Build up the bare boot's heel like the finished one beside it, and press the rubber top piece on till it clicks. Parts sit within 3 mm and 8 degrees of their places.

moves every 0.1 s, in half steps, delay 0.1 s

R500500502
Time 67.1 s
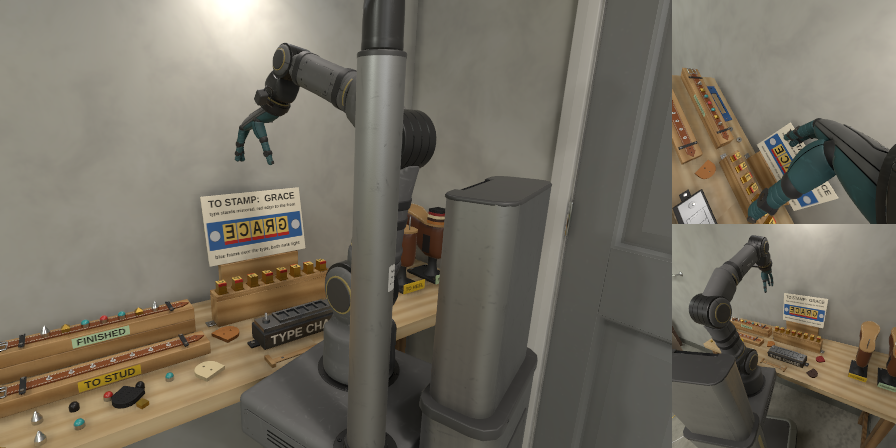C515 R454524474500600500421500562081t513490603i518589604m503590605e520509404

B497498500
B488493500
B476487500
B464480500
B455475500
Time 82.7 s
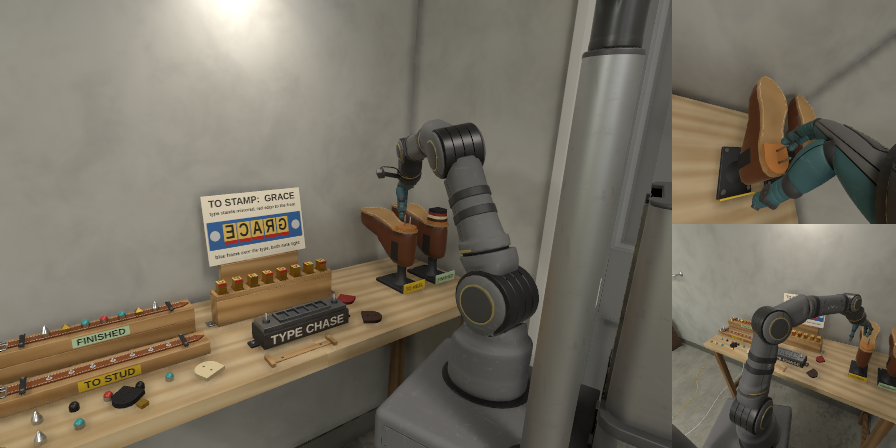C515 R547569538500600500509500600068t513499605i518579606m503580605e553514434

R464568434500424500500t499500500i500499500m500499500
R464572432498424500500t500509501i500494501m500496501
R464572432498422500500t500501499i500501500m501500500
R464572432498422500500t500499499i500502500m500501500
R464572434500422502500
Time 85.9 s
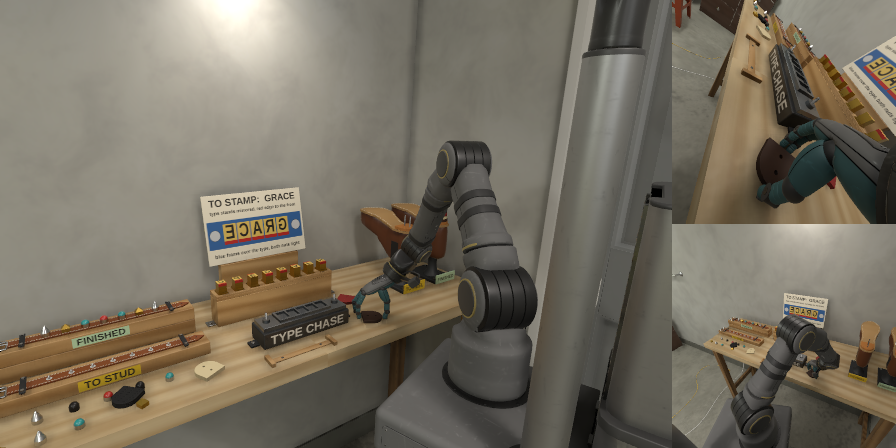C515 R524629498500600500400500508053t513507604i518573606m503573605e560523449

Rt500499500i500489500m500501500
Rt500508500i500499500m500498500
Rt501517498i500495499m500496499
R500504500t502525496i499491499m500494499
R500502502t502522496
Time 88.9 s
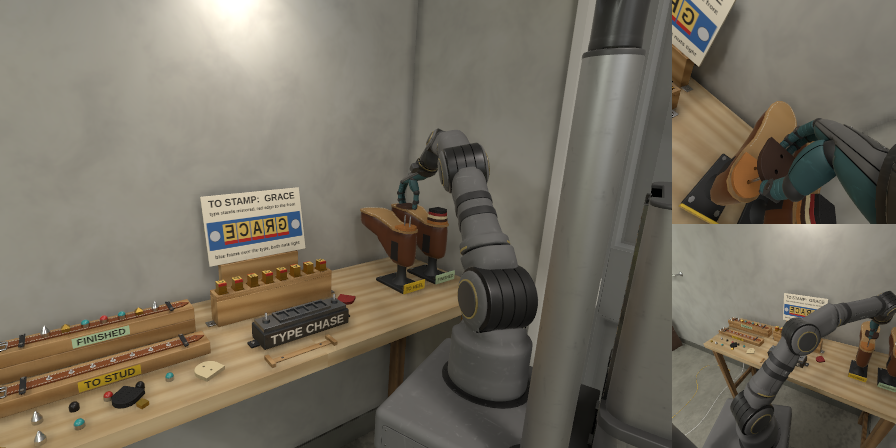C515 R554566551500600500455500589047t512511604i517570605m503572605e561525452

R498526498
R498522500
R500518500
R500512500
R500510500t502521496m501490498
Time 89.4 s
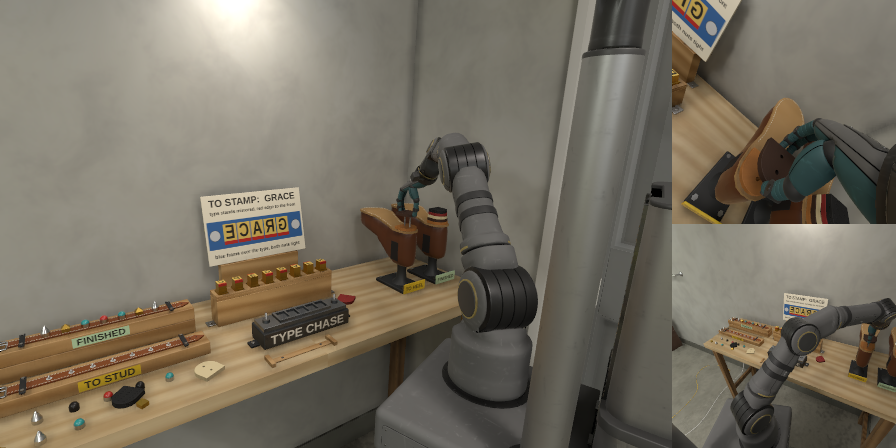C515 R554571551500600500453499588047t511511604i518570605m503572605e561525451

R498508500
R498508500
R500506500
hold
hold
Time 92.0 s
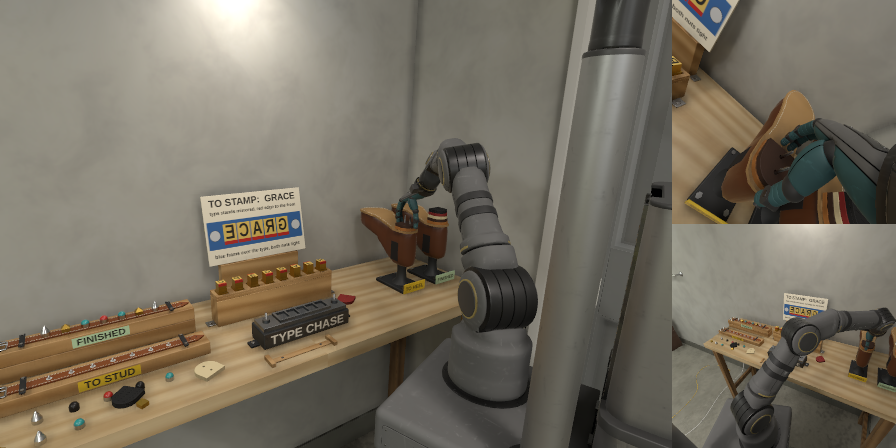C515 R554578551500600500453500588066t512500605i518578606m504579605e561525452

R473454475500486500500
R449466454500474500500
R431486433500462500500
R412508417500452500500
R402524408498448500500
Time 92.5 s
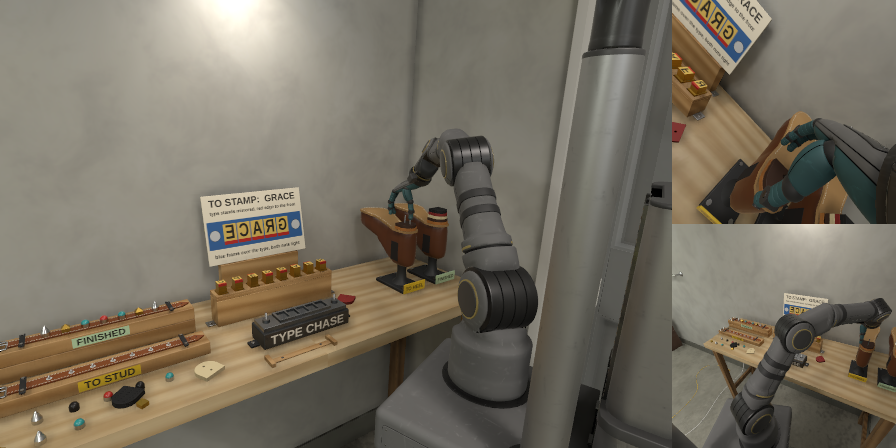C515 R544571541500600501437499577066t512500605i518578606m504579605e560519443

R397534403498446500500
R397538403498444500500
R397538403500444500500
R397538403500444500500
R397536403500444500500
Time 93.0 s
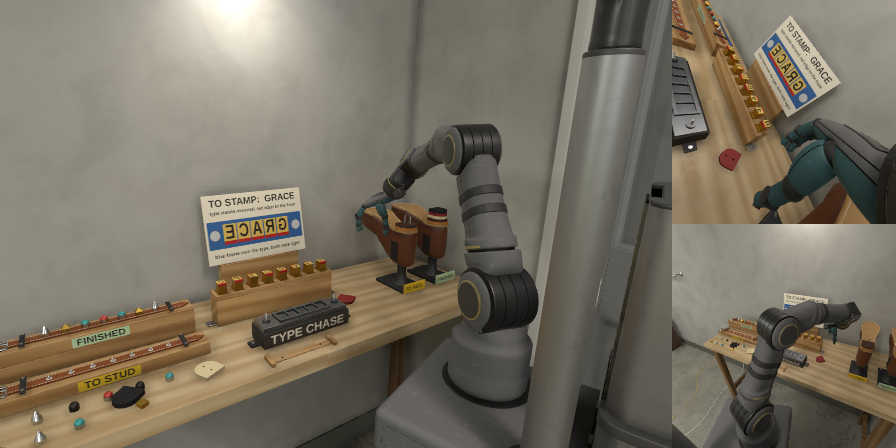C515 R520579519500600501409500542066t512500605i518578606m504579605e558514435

R399536403498444500500
R399536403498444500500
R399538403498444500500
R397538403498444500500
R397538403500446500500
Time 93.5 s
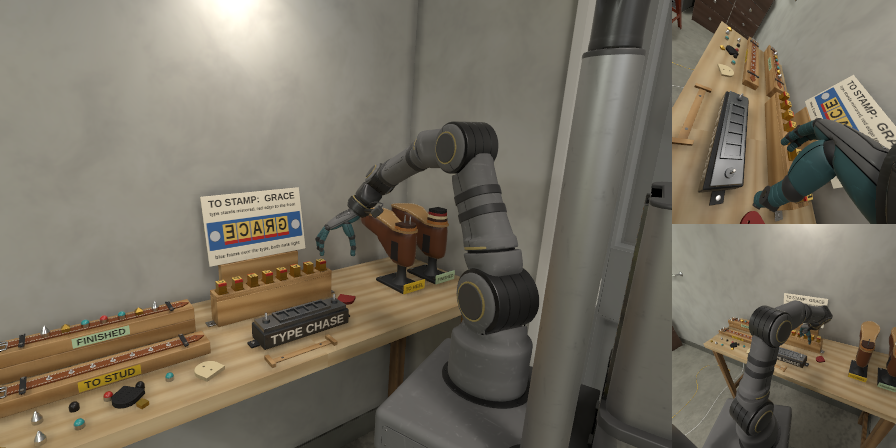C515 R498587499500600501400500503066t512500605i518578606m504579605e555514434

R397536403500446502500
R399536403500446502500
R399536403498444500500
R399538403500444500500e437534516
R397538403500444500500
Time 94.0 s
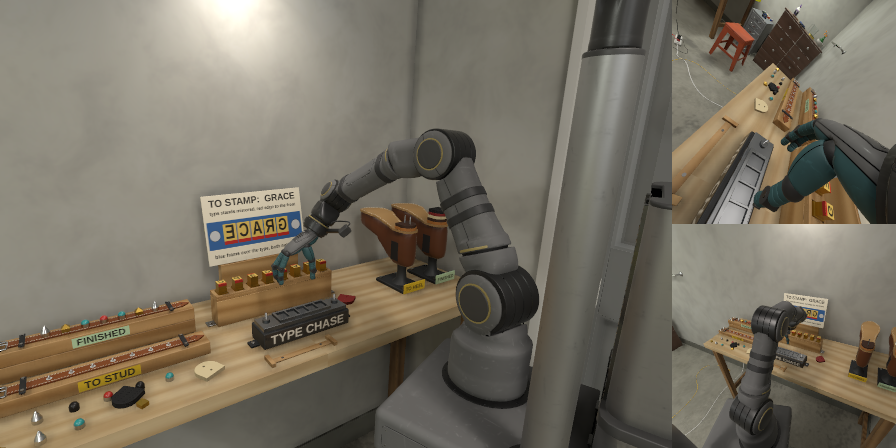C515 R474596476500600500409501459066t512500605i518578606m504579605e546518437

R399538403500446502500
R399536403500446502500
R399536403500446502500
R402540406500446500500
R409544414500450500500
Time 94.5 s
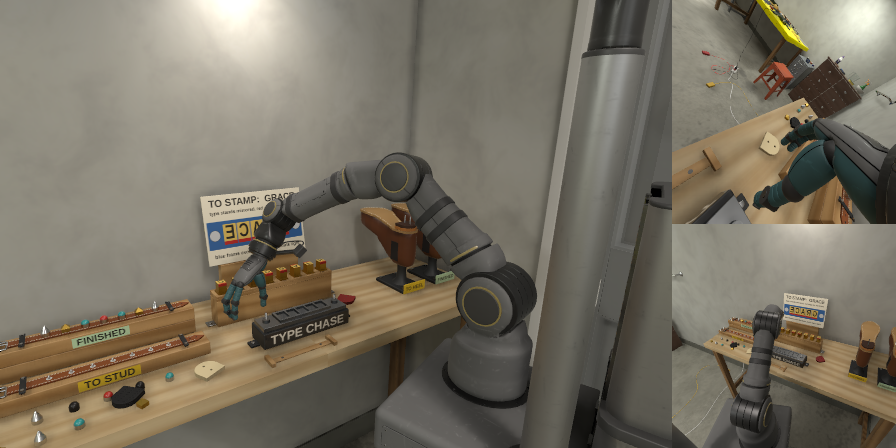C515 R449605453500600500436500423066t512500605i518578606m504579605e528530440

R428548430500460500500
R446550449500472502500
R469542473500484502500
R486532489
R496518499
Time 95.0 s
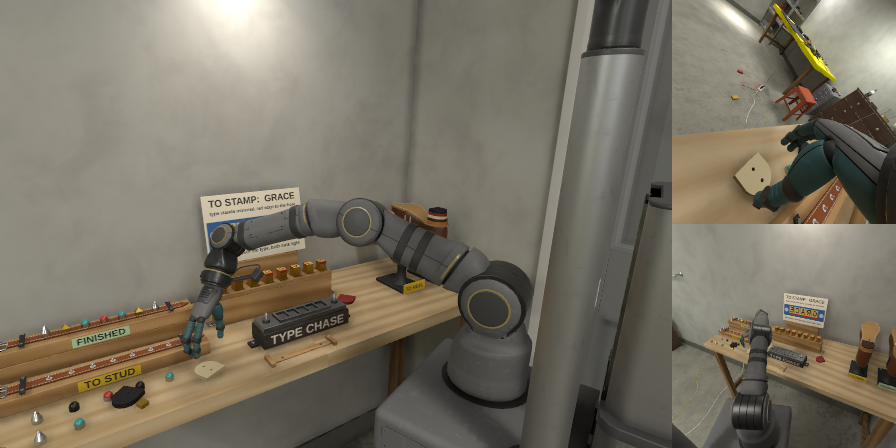C515 R433616438501600500462500408066t512500605i518578606m504579605e512551437

hold
hold
hold
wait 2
R504498501
R503498503
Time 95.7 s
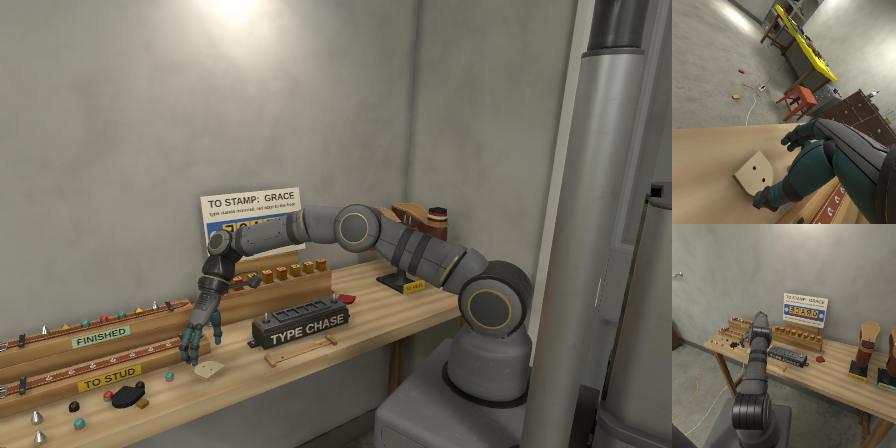C515 R433618438500600500462500407066t512500605i518578606m504579605e511552437

hold
R502498502
hold
hold
R502520500
R504540501
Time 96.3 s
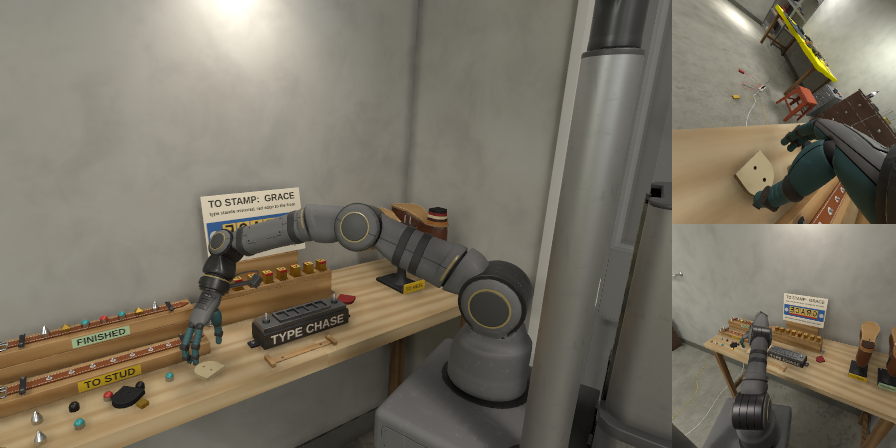C515 R433618438500600500462500407066t512500605i518578606m504579605e511552438

R504550501
R502544502t500502500i500499500m500497500
R500532502t500504500i500496500m500495500
R500522502
Rt500501500i500499500m500500499
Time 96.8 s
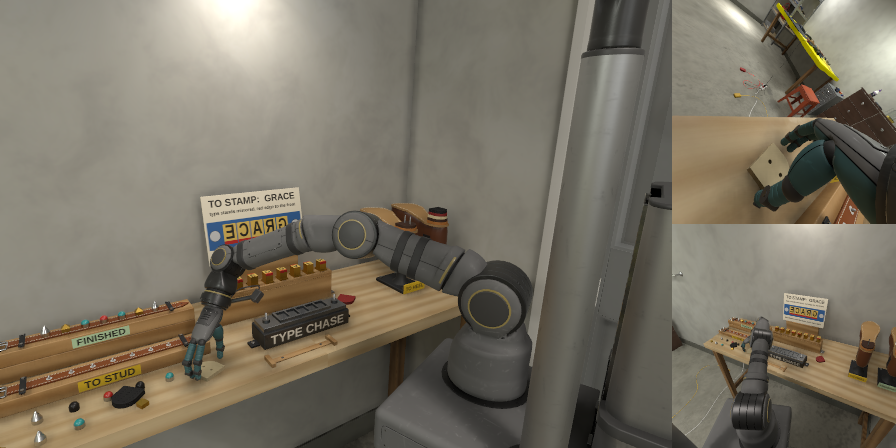C515 R433628438500600500462500407063t513501605i518577606m504576605e510556438

R502504500t500505500i500498500m500498500
Rt500501500i500499500m500499500
Rt500504500i500498500m500498500
Rt501512500i500492500m500495500
Rt501513500i500491500m500494500
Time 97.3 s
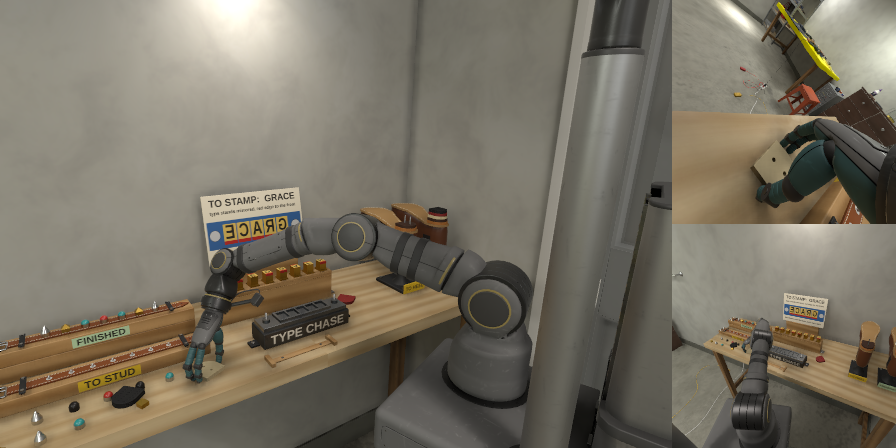C515 R433629438500600500462500407056t513506605i518574606m504574605e510557438

Rt501517498i500488499m500492499
R502502500t501518497i499487499m500493499
Rt501519496i499485498m500492499
Rt501520496m500491499
Ri500485498
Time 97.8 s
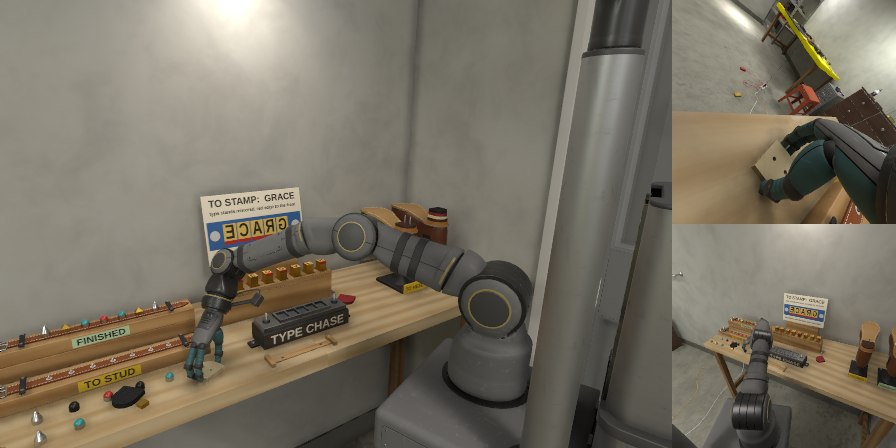C515 R433629438500600500462500407046t513510604i518570605m503569605e510557438

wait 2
R500490502
R502474502
R506450508500506500500
R516432518500514500500
R535426535500530500500
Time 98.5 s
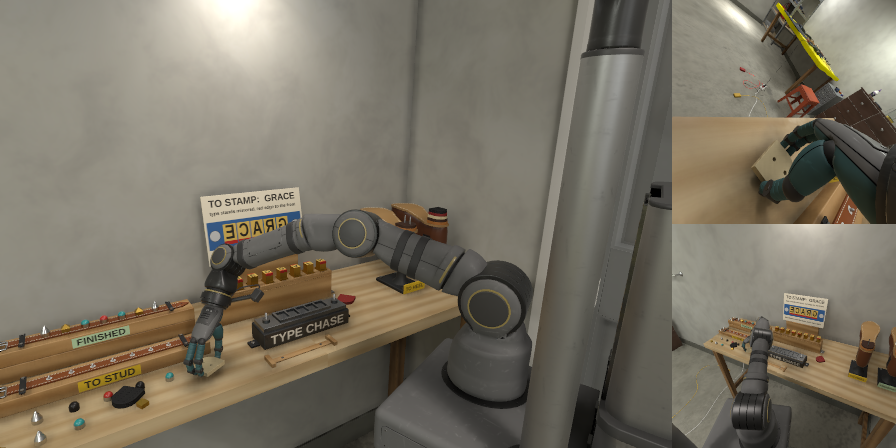C515 R433625438500600500461500408046t513510604i518570605m503569605e511554438

R556428554500546500500
R574438570500562500500e584386500
R586446581500572500500
R591452586500578500500
R593454589498580500500
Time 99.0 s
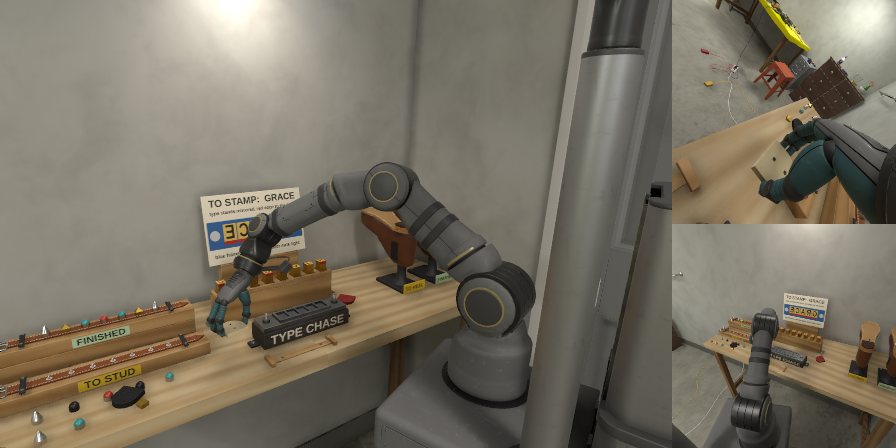C515 R446610451500600501429500429046t513510604i518569605m503569605e527531439

R593456589498580500500
R591458588498578498500
R591460588500578498500
R589460588500578500500
R591460588500578500500
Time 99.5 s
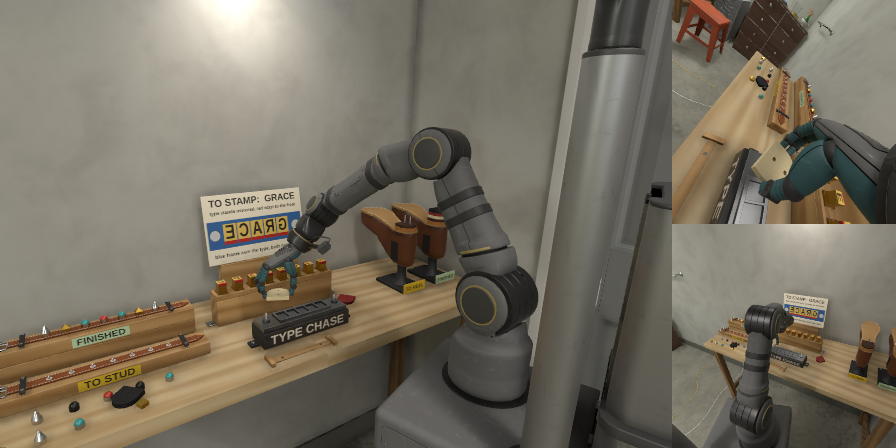C515 R468599471500600500401500487046t513510604i518569605m503569605e545516432

R591460588500578500500
R589460588500578498500
R589460588500578498500
R589460588500578498500
R589460588500578500500
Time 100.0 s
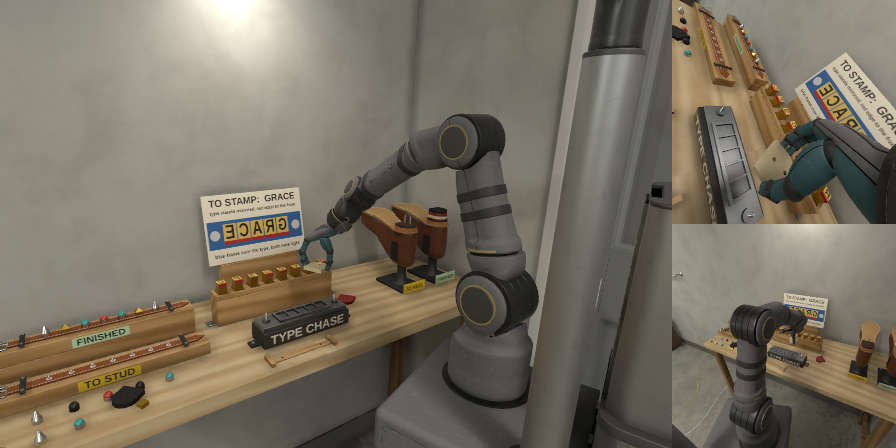C515 R490590492500600500413500549046t513510604i518569605m503569605e554510423

R588458590500578500500
R588460590500580498500
R588460590500580498500
R590460590502580498500
R590460590500580498500
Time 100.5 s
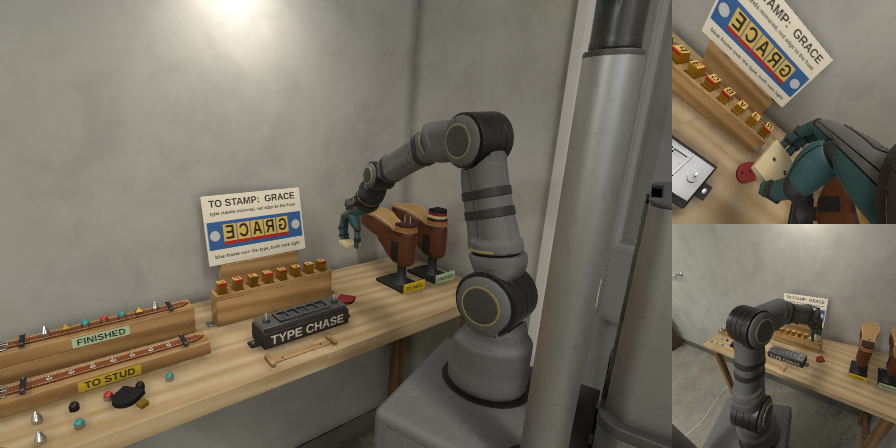C515 R513580514499600499466500594046t513510604i518569605m503569605e555510422

R590460590500580498500
R588460590500580498500
R588460590500580498500
R588460590500578498500
R586464589500578498500
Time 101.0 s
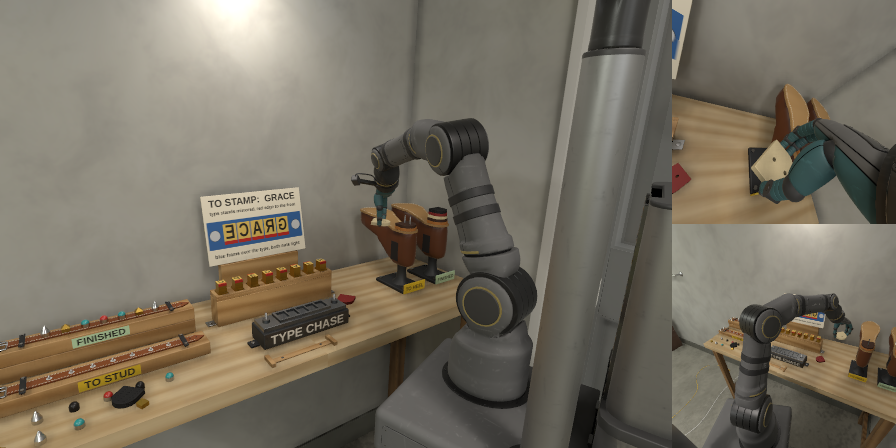C515 R533571532499600500523500597046t513510604i518569605m503569605e549514431

R582470584500574498500
R572478574500566498500
R555488555500548498500
R537494537502532498500
R518496518502516500500
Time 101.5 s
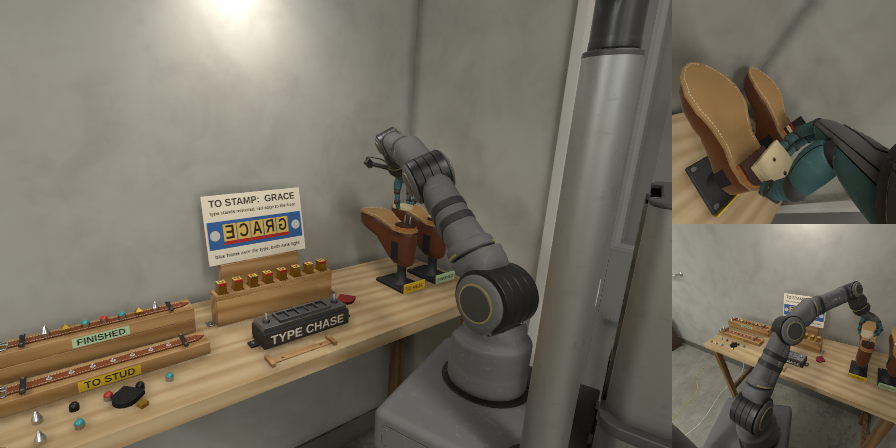C515 R551565550500600499571501570046t513510604i518569605m503569605e544531453

hold
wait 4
R498500500
hold
hold
hold
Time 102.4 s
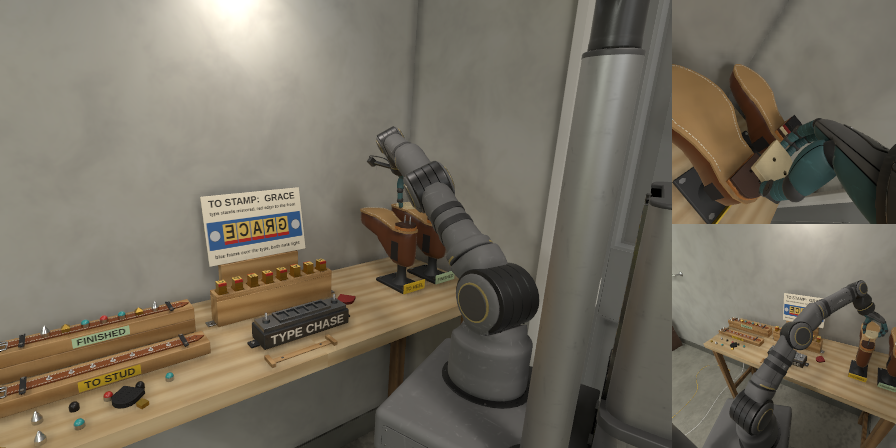C515 R554564552500600500576500565046t513510604i518569605m503569605e546536457

R500508500
R500518500
R498526500
R498526500
R500520498
R500516500
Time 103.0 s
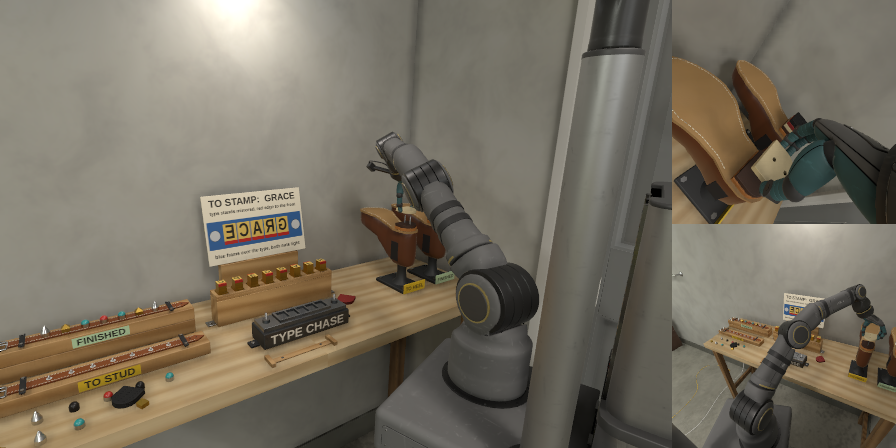C515 R553569552500600500576500565046t513510604i518569605m503569605e544534456

R500512500
R500512500
R500510500t502521496
R500508500
hold
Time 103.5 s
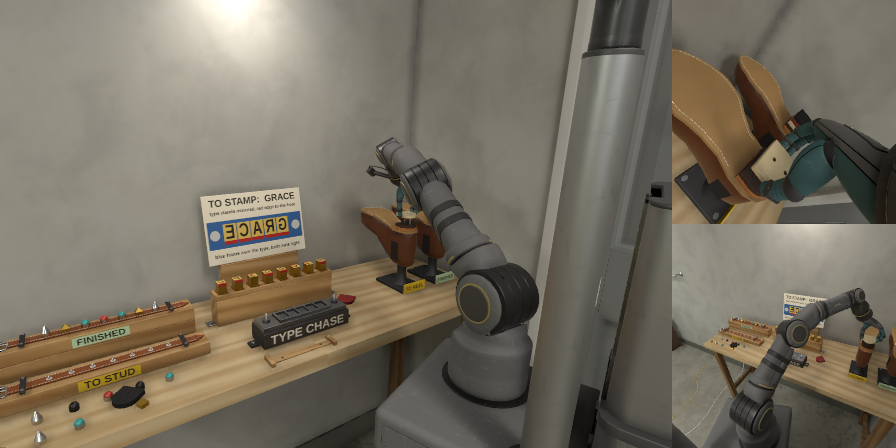C515 R554572552500600500576500565046t513510604i518570605m503569605e544534455

hold
hold
R498512500
R498524500
R498524500
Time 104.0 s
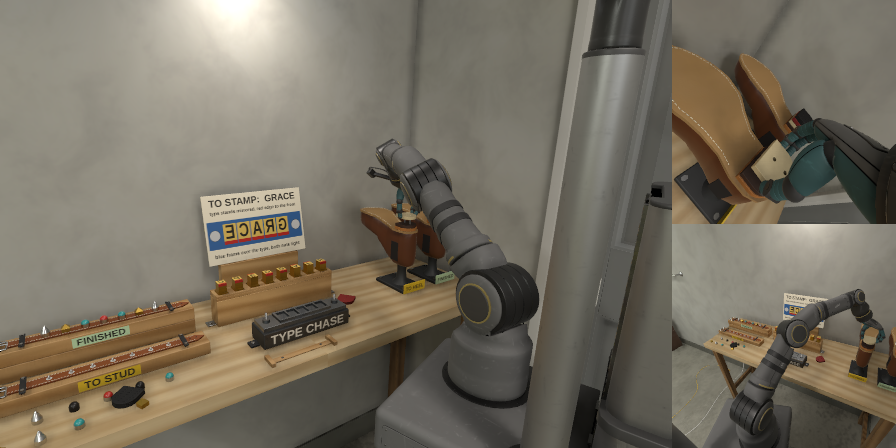C515 R554573552500600500576500565046t513510604i518570605m503569605e544534455

R500516500
hold
R498504500t501516498i499489499m500494499
R498500500t500505500i500496500m500498500
R498498500t500499500i500501500m500501500
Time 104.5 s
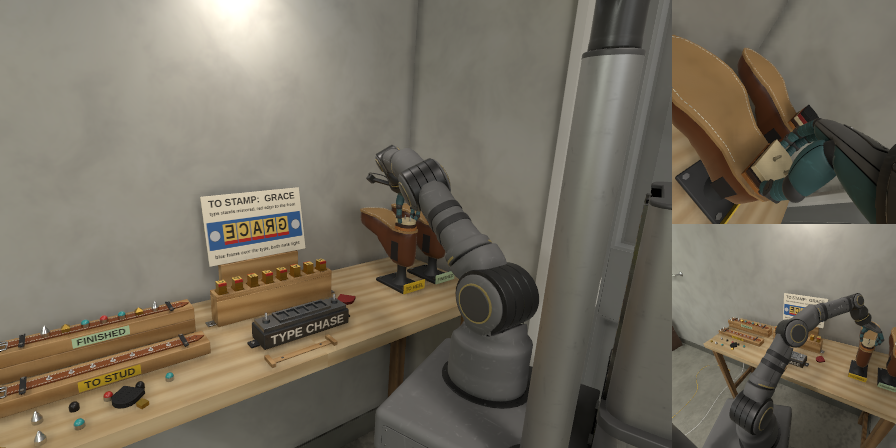C515 R554577552500600500576500565046t513510604i518570605m503569605e543534455

Rt500499500i500501500m500501500
Rt500498500i500502500m500502500
Rt500498500i500502500m500502500
Rt500494500i500505500m500505500
Rt500493500i500506500m500507500
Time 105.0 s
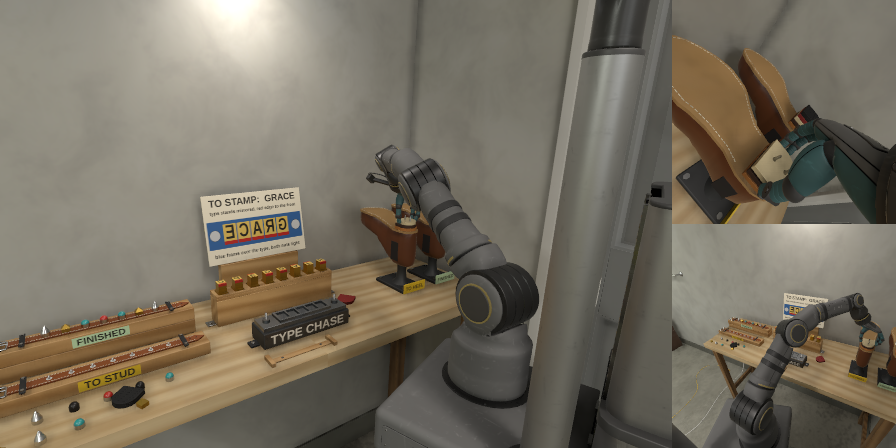C515 R553577552500600500576500565053t513507604i518573605m503572605e543534455

Rt500495500i500504500m500504500
R502498500i500501500
R500490500i500499500
R498478498
R486464491500494500500
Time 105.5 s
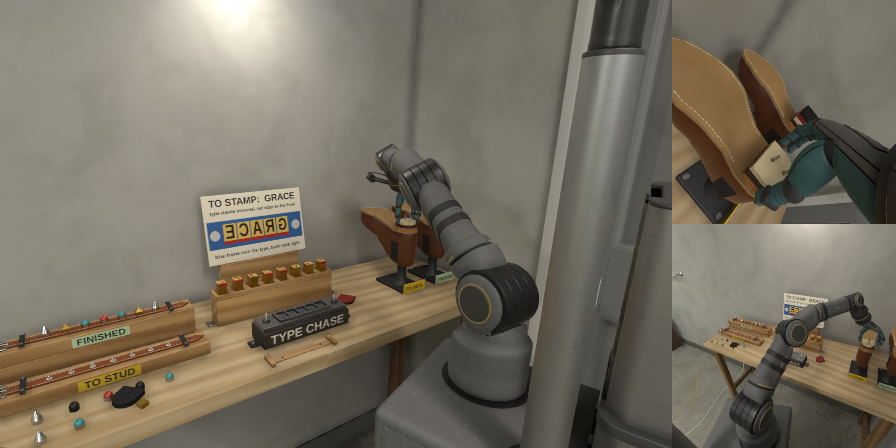C515 R553576552500600500576500565063t513502604i518577605m503577605e543534455

R469454481500488500500
R442462464500480500500
R423482452500474500500
R410518445500468500500
R408552442500468500500
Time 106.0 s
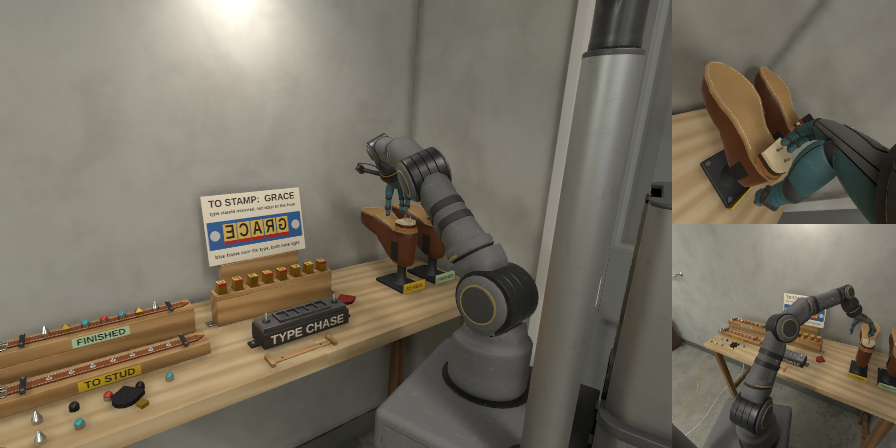C515 R540570544500600501564500577063t513502604i518577605m503577605e540526445

R412580445500468500500
R415596448498470500500
R421606451498472500500
R424610454500474500500
R428610455500474500500
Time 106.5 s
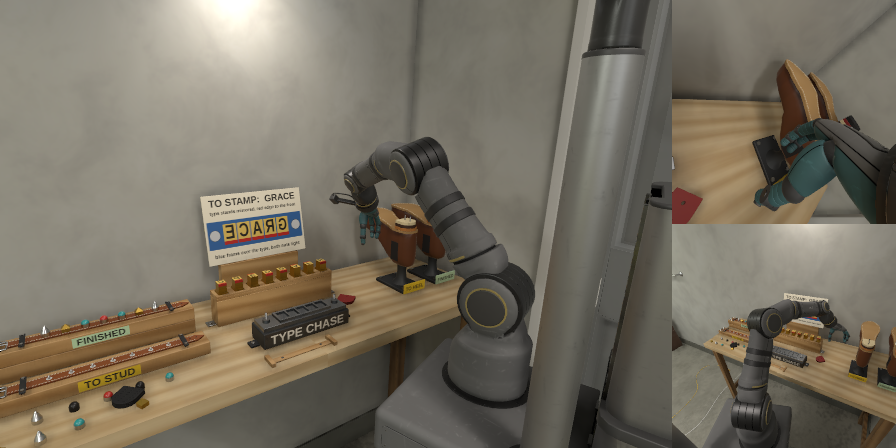C515 R520592532500600500544500590063t513501604i518577605m503577605e534523436

R430608457500476500500
R442602464500480500500
R457592474500484502500
R475570484500490502500
R490548492
